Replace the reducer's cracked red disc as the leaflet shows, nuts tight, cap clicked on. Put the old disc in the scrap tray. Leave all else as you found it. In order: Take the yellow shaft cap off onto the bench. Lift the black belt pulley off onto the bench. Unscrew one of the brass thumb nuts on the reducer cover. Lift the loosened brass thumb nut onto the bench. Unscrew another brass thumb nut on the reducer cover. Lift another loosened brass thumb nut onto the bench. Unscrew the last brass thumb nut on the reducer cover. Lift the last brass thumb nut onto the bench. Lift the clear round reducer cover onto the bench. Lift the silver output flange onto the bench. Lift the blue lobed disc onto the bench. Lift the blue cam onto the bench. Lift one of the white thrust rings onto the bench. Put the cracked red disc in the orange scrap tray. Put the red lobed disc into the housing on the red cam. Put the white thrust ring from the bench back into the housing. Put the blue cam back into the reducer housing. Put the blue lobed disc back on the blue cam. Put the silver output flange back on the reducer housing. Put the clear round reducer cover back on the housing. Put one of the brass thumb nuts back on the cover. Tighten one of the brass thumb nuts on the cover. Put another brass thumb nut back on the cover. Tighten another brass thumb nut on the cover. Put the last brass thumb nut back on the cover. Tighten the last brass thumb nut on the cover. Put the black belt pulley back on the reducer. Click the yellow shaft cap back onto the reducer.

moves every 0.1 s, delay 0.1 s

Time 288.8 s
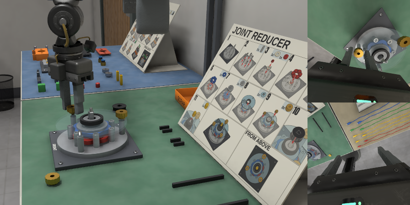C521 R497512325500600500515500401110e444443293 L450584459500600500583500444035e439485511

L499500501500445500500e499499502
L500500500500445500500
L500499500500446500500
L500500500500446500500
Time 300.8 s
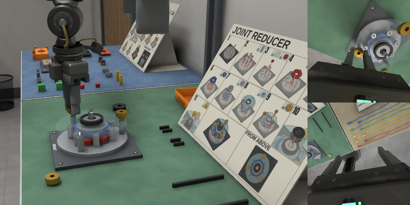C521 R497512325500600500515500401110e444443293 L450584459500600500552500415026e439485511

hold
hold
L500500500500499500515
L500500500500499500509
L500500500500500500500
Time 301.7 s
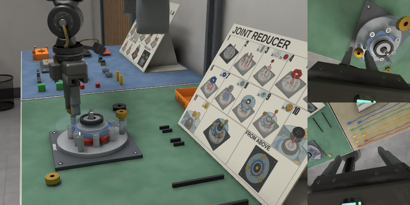C521 R497512325500600500515500401110e444443293 L450585459500600500552500415035e439486511

L500500500500449500500
L500500500500447500500e500501501
L500500501500446500500
L500499500500446500500
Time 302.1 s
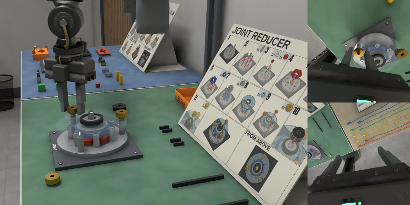C521 R497512325500600500515500401110e444443293 L450585459500600500596500471035e439486511

L499500500500446500500e500502500
L500500500500445500500
L500500500500445500500
L500500500500446500500e500500500
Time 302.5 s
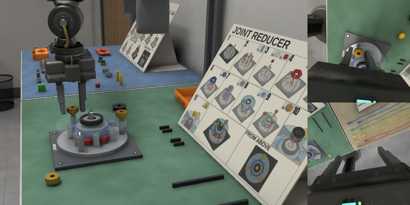C521 R497512325500600500515500401110e444443293 L450585459500600500589500546035e439486512

L500500500500446500500
L500499500500446500500
L500500500500446500500
L499500500500446500500e500500499
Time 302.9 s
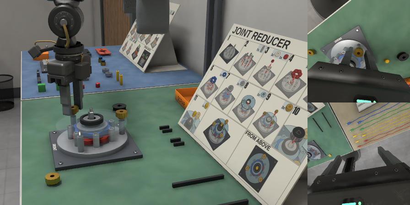C521 R497512325500600500515500401110e444443293 L450584459500600500531501595035e439487512

L500500500501446500500
L500500500501446500500
L500500500500446500500
L500500500500445500500e500500500
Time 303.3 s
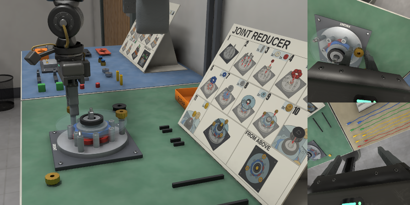C521 R497512325500600500515500401110e444443293 L450585459500600500455500590035e439488512

L500500500500446500500
L500500500500446500500
L499500500500446500500
L499500500500446500500e500501499
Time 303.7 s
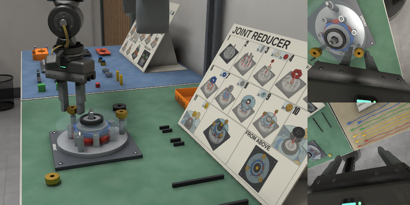C521 R497512325500600500515500401110e444443293 L450585459500600500405500533035e439488513

L500500500500446500500
L500499500500446500500
L500499500500446500500e500500500
L500500500500446500500
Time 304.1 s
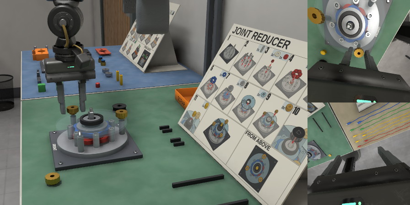C521 R497512325500600500515500401110e444443293 L450584459500600500410500457035e439489513

L500500500500445500500
L500500500500449500500e500501500
L500500500500467500500
hold
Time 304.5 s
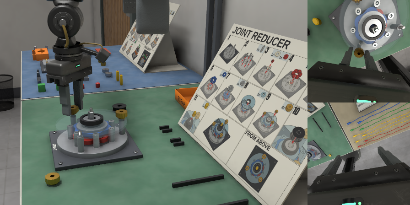C521 R497512325500600500515500401110e444443293 L450585459500600500462500408035e439489513

hold
L499500500500500500464
hold
hold
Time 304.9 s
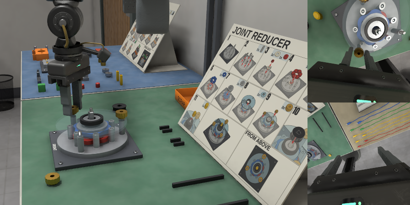C521 R497512325500600500515500401110e444443293 L450585459500600500466500406028e439489513

hold
L500500500500504500500
L500500500500523500500
L500500500500543500500
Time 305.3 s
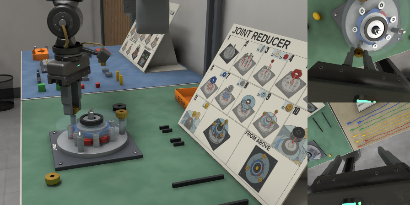C521 R497512325500600500515500401110e444443293 L450585459500600500461500408026e439489513

L500500500500553500500e500497499
L500500500500556500500
L500500500500556500500
L500500500500556500500e500498500
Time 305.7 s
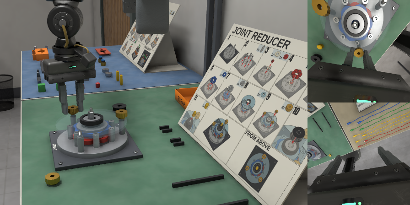C521 R497512325500600500515500401110e444443293 L450585459500600500409500459026e439489513

L500500500500556500500
L500500500500557500500
L500500500500555500500e500497499
L500500500500556500500
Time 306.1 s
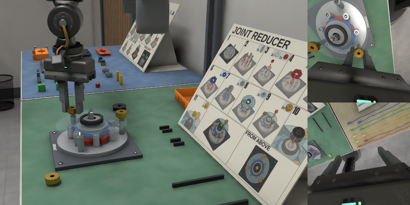C521 R497512325500600500515500401110e444443293 L450585459500600500404500528026e439489513

L500500500500556500500
L500500500500555500500
L500500500500556500500e500497500
L500500500500556500500
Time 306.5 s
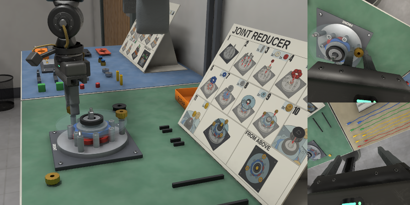C521 R497512325500600500515500401110e444443293 L450585459500600500463500593026e439488512

L500500500500556500500
L500500500500556500500e500497499
L500500500500556500500
L500500500500555500500
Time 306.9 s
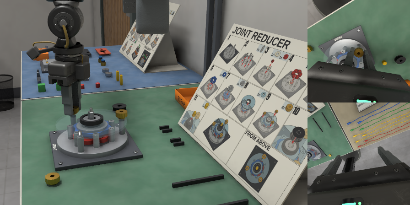C521 R497512325500600500515500401110e444443293 L450585459500600500541500591026e439487512

L500500500500555500500
L500500500500556500500e500496500
L500500500500556500500
L500500500500556500500
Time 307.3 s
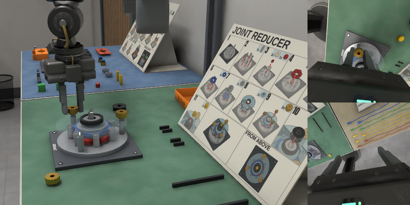C521 R497512325500600500515500401110e444443293 L450585459500600500594500534026e439486511

L500500501500556500500
L500500501500557500500e500497499
L500500500500557500500
L500500500500553500500
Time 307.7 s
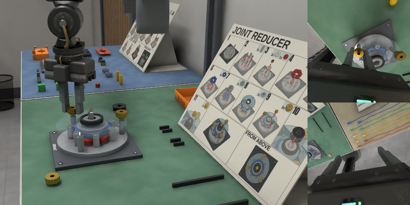C521 R497512325500600500515500401110e444443293 L450585459500600500590500457027e439486511

L500500500500534500500
L500500500500516500500
hold
hold
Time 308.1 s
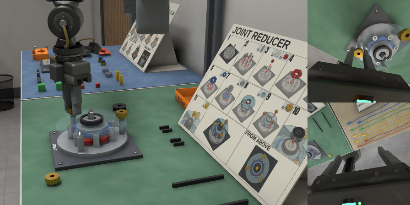C521 R497512325500600500515500401110e444443293 L450585459500600500566500425027e439486511

L499500500500512500500
L499500500500521500500
L500500500500517500500
hold
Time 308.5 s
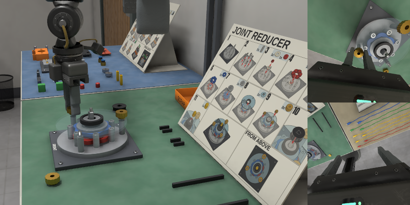C521 R497512325500600500515500401110e444443293 L450585459500600500552500415027e439486511

hold
hold
L500500500500500500515
hold
hold
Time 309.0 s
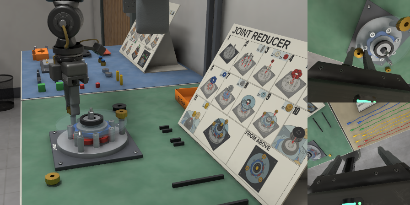C521 R497512325500600500515500401110e444443293 L450585459500600500550500413032e439486511

hold
L499495500e499493499
L499487500e496486500
L500478499500499500500
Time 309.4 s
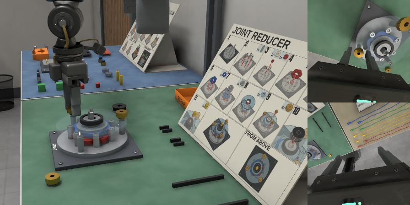C521 R497512325500600500515500401110e444443293 L450584459500600500550500413041e439485511

L500472497500497500500
L500475491500489500500
L500485483500478500500
L500494474500466501500
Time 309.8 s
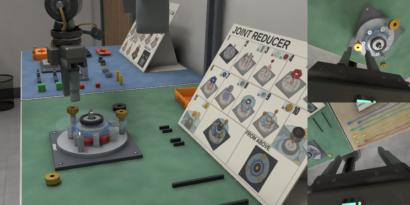C521 R497512325500600500515500401110e444443293 L450574458501600500556500417041e437477510

L500498466500456501500e517495469
L500500461500449500500
L500500458500446500500
L499500458500445500500
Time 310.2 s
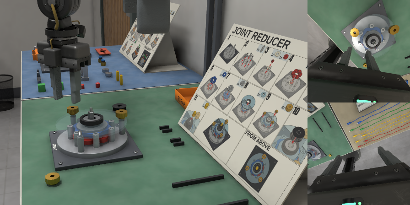C521 R497512325500600500515500401110e444443293 L450573445500600500592500462041e443475498

L499500459500445500500e515501460
L500500459500445499500e513501460
L500500458499445499500e511503461
L500501459499446500500e509506461
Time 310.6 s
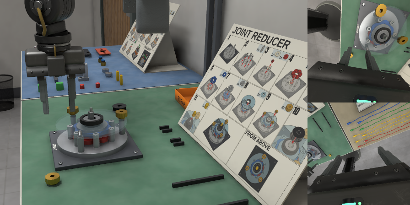C521 R497512325500600500515500401110e444443293 L450573430500600500596500529041e450476482

L500503460500447500500
L500511465500454500500
L499523474500465500500
L500534484500477500500
